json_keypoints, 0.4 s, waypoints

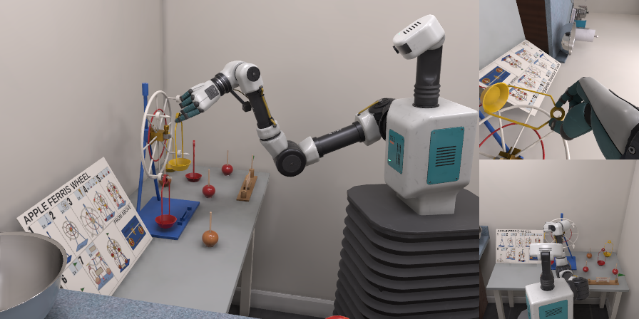R 684 -212 392, 77 -25 -59, 31 95 0, 13, tips 15 27 124, 15 64 125, 6 45 62, -10 43 56, -22 42 51. Base. Camera 740 1114 738, -17 -93 -34, -99 16 4
{"arm": {"points": [591.9, -181.7, 462.8, 679.1, -227.5, 392.3, 689.3, -196.4, 392.3], "thumb": [15.0, 26.9, 123.8], "index": [15.4, 64.3, 125.0], "middle": [6.3, 44.9, 62.3], "ring": [-10.0, 43.2, 55.7], "little": [-21.9, 41.9, 51.2]}, "base": [0.0, 0.0, 0.000]}

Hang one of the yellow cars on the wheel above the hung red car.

{"arm": {"points": [601.3, -178.0, 465.8, 690.6, -219.2, 396.4, 697.0, -200.3, 396.3], "thumb": [18.4, 58.7, 110.9], "index": [20.5, 33.8, 111.0], "ring": [-10.2, 43.5, 55.6], "little": [-21.4, 41.6, 51.5]}, "base": [0.0, -0.1, 0.000]}
